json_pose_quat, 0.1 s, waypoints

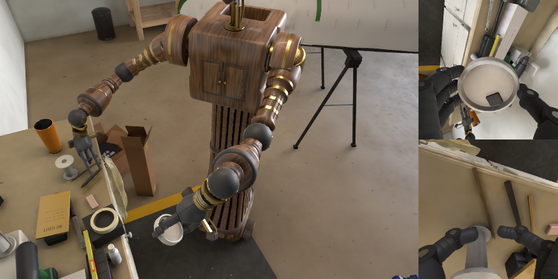R 441 -556 63, 19 -1 -98, 41 91 7, 24, tips 0 -22 129, 23 103 129, 0 20 131, -23 101 130. L 759 72 377, 28 -54 -79, 76 -38 53, 78, tips 0 49 144, 23 -41 146, 0 -47 146, -23 -42 146. Camera 1135 326 1165, -66 -25 -70, -36 93 1
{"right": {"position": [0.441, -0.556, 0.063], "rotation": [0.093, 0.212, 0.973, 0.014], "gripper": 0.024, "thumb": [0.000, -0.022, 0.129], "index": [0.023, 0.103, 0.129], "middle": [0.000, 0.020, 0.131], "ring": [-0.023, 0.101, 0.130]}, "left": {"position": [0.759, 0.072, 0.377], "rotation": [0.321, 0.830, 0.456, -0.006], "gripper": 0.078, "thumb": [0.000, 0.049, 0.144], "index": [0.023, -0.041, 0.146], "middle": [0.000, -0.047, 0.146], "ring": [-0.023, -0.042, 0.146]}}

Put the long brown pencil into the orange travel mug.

{"right": {"position": [0.442, -0.557, 0.063], "rotation": [0.094, 0.210, 0.973, 0.014], "index": [0.023, 0.103, 0.128], "ring": [-0.023, 0.103, 0.129]}, "left": {"position": [0.760, 0.072, 0.377], "rotation": [0.325, 0.828, 0.456, -0.004], "gripper": 0.063, "thumb": [0.000, -0.002, 0.128], "index": [0.023, -0.012, 0.140], "middle": [0.000, -0.016, 0.141], "ring": [-0.023, -0.012, 0.140]}}
